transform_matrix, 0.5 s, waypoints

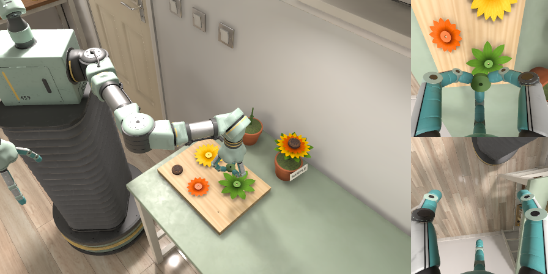R 450 44 301, 0 0 -100, 0 100 0, 142, tips 0 -82 147, 71 41 147, -71 41 147. L 324 676 135, 0 0 -100, -91 42 0, 27, tips 0 24 132, 18 -10 132, -17 -9 132. Base. Camera 986 568 1066, -66 2 -75, 3 100 0
right matrix: -1.000 0.000 -0.002 0.450 0.000 1.000 -0.002 0.044 0.002 -0.002 -1.000 0.301; gripper: 0.142; thumb: 0.000 -0.082 0.147; index: 0.071 0.041 0.147; middle: -0.071 0.041 0.147
left matrix: -0.417 -0.909 0.004 0.324 -0.909 0.417 0.001 0.676 -0.002 -0.003 -1.000 0.135; gripper: 0.027; thumb: 0.000 0.024 0.132; index: 0.018 -0.010 0.132; middle: -0.017 -0.009 0.132
base: 0.000 0.000 0.000

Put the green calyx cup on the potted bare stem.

right matrix: -1.000 0.000 -0.002 0.450 0.000 1.000 0.000 0.043 0.002 0.000 -1.000 0.302
left matrix: -0.416 -0.909 0.000 0.153 -0.909 0.416 0.000 0.750 0.000 0.000 -1.000 0.215; gripper: 0.012; thumb: 0.000 0.018 0.129; index: 0.012 -0.005 0.128; middle: -0.012 -0.005 0.129
